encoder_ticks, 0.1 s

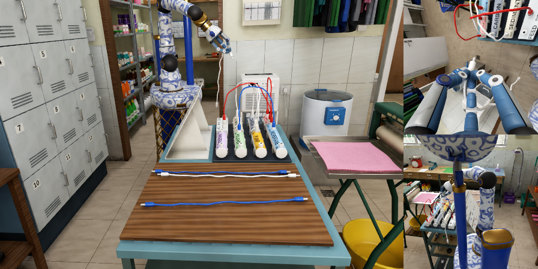R joints -27 -6 -5 113 41 52 139, 408 278 1215, 19 64 -75, -67 -47 -58, 0, tips 0 -8 148, 5 3 146, -8 7 148. Torso joints 564. Base. Camera 1857 -183 1345, -91 19 -37, 22 97 -4
1746,1982,1996,3332,2510,2638,3629,0,0,-8,148,5,3,146,-8,7,148,564,0,0,2048

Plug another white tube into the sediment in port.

1746,1983,1996,3331,2510,2638,3629,0,0,0,144,-2,-1,142,1,-1,142,564,1,2,2045
